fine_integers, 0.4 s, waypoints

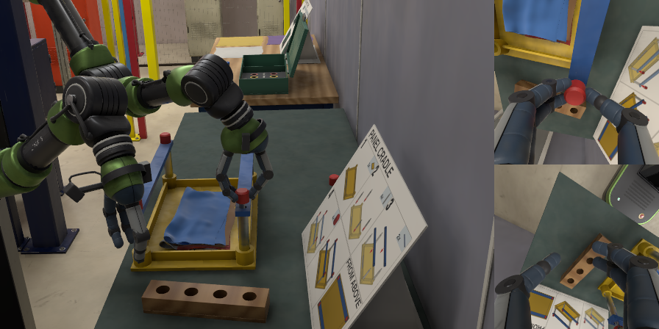R 421 -386 197, 0 0 -100, -59 81 0, 41, tips 0 -30 145, 12 29 147, -12 29 146. L 583 -151 171, -6 -5 -100, 99 13 -7, 16, tips 0 17 144, 12 -15 146, -12 -17 146. Base. Camera 671 -1145 668, -7 91 -40, 100 6 -4
42096,-38580,19688,-9697,29831,16,4141,0,-2987,14538,1151,2862,14674,-1152,2866,14635,58339,-15054,17087,-20600,-23517,1264,1633,0,1723,14420,1151,-1495,14594,-1152,-1745,14616,0,0,0

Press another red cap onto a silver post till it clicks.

42089,-38595,19691,-9698,29831,9,4184,0,-2942,14553,1151,2898,14681,-1151,2877,14628,58284,-15019,16351,-20612,-23526,1259,173,0,-331,13579,1151,360,13799,-1152,296,13743,-1,2,0
